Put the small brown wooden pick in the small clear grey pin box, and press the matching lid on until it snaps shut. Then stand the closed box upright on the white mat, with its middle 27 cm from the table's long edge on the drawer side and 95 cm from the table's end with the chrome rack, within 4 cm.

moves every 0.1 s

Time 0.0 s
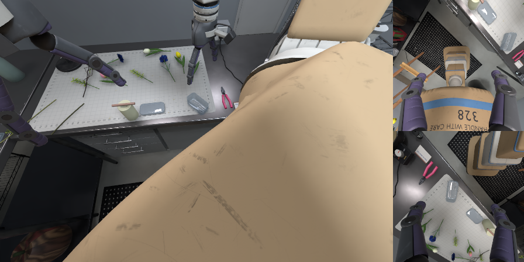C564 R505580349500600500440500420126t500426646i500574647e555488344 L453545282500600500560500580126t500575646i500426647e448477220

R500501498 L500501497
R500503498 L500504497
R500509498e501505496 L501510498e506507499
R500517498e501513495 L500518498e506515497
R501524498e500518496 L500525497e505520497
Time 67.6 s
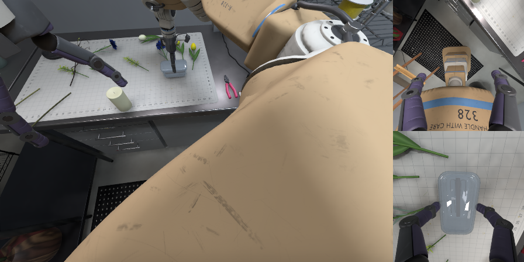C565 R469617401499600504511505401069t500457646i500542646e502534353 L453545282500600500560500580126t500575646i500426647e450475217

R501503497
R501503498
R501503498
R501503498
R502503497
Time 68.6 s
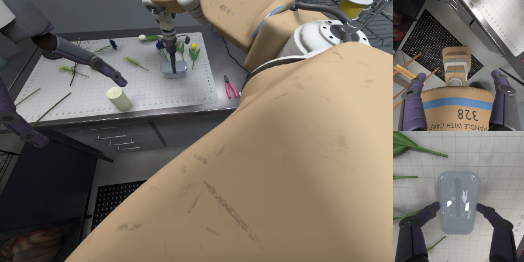C565 R470618402499600504511504401069t500457646i500541646e502536352 L453545282500600500560500580126t500575646i500426647e450475217

hold
hold
hold
R501500498500500500500t500519498i500472495
Rt500506499i500490499
Rt500499500i500501500
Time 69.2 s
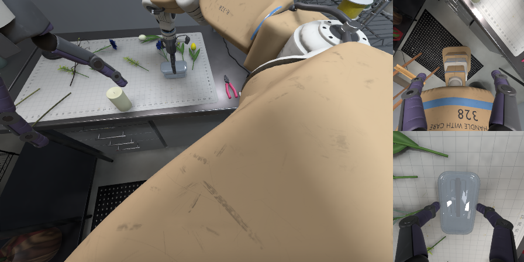C564 R469618402499600504512504401071t500455646i500542646e501536352 L453545282500600500560500580126t500575646i500426647e450475217

Rt500497500i500503500
Rt500496500i500505500
Rt500489500i500512500
hold
Rt500495500i500507500
hold
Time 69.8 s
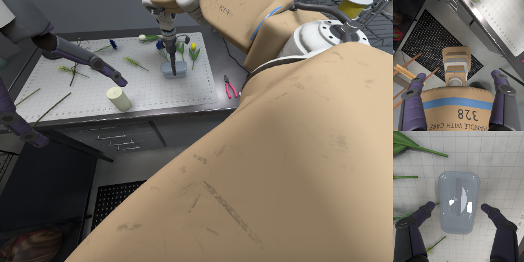C564 R469618402499600504511504401092t500445646i500554647e501536352 L453545282500600500560500580126t500575646i500426647e450475217

hold
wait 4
R502499497t500489500i500511500
R502497497t500486500i500514500
R502493496
R501489496
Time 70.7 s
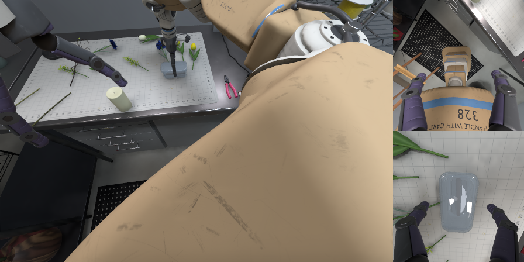C565 R470616402499600504512504401119t500432646i500567647e502535353 L453545282500600500560500580126t500575646i500426647e450475217

R502484496
R503482496
R503480495499500500500
R504479494
R506479494499499499500
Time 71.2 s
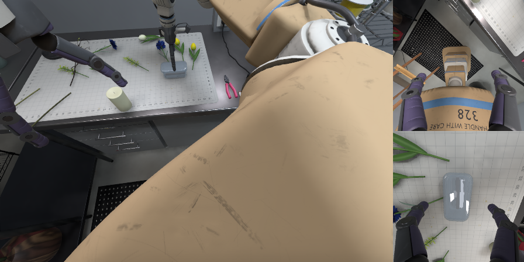C564 R471606401499600504512504401120t500431646i500568647e504528353 L453545282500600500560500580126t500575646i500426647e450475217

R509478493
R510479492498500499500
R512481491
R512483490
R513485490499499500500
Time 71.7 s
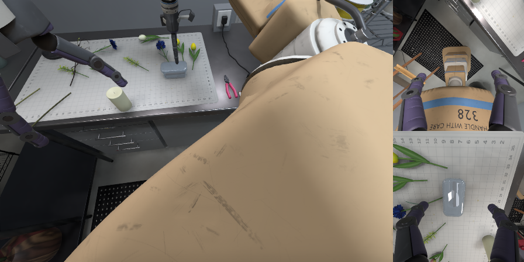C564 R476595398499600502512502401120t500431646i500568647e511519355 L453545282500600500560500580126t500575646i500426647e450475217

R512488491
R510491491499500499500
R508493493
R505496494499500499500
R503499496499500500500
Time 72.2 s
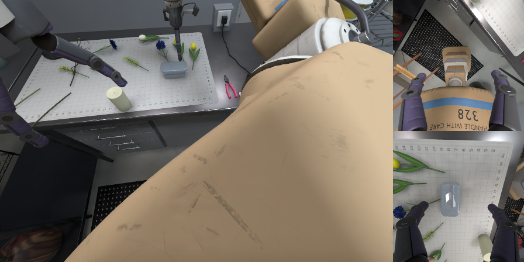C564 R479591396500600500513500401120t500431646i500568647e516514356 L453545282500600500560500580126t500575646i500426647e450475217

hold
hold
hold
hold
hold
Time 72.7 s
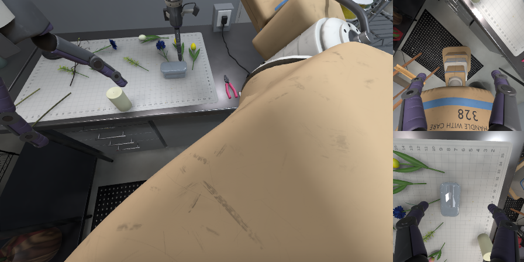C564 R479591396500600500513500401120t500431646i500568647e516514356 L453545282500600500560500580126t500575646i500426647e450475217

hold
hold
hold
hold
hold
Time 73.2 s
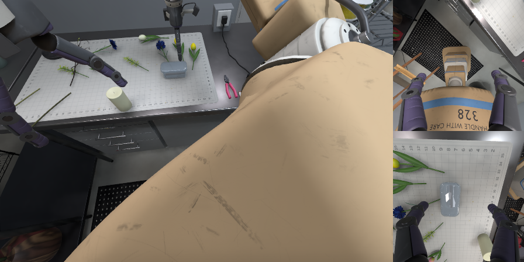C564 R479591396500600500513500401120t500431646i500568647e516514356 L453545282500600500560500580126t500575646i500426647e450475217

done
